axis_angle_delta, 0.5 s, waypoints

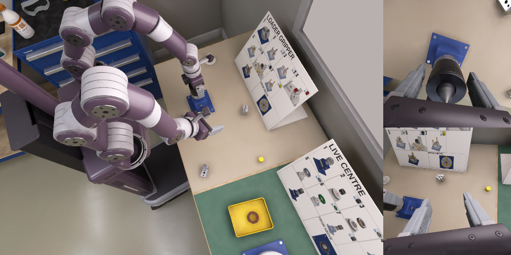R 372 -228 255, 68 10 -73, 14 -99 0, 62. L 408 -10 161, 0 0 -100, -7 -100 0, 80. Base. Camera 242 -560 1085, 6 39 -92, 87 -48 -15

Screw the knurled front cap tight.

right position: 0.0 0.0 0.0
left position: -0.1 0.1 4.5; rotation: 0.40 0.20 -0.90 0.3
base: 0.0 0.0 0.0
